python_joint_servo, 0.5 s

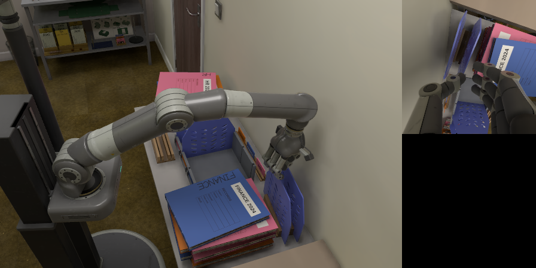R joints 6 51 21 54 -45 97 135, 753 43 281, -6 1 -100, -90 -44 5, 14, tips 0 -19 176, 30 17 178, 0 17 178, -30 17 178. Torso joints 732. Base. Camera 413 -758 1181, 5 74 -67, 100 -5 1
arm.servo_j([0.113, 0.889, 0.370, 0.941, -0.789, 1.700, 2.356])
arm.gripper.move(0.014)
arm.move_thumb(0.000, -0.019, 0.176)
arm.move_index(0.030, 0.017, 0.178)
arm.move_middle(0.000, 0.017, 0.178)
arm.move_ring(-0.030, 0.017, 0.178)
torso.move(0.732)
base.move(0.000, 0.000, 0.000)

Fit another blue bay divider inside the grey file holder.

arm.servo_j([0.111, 0.937, 0.328, 0.898, -0.778, 1.689, 2.626])
arm.gripper.move(0.013)
arm.move_thumb(0.000, -0.019, 0.175)
arm.move_index(0.030, 0.018, 0.178)
torso.move(0.731)
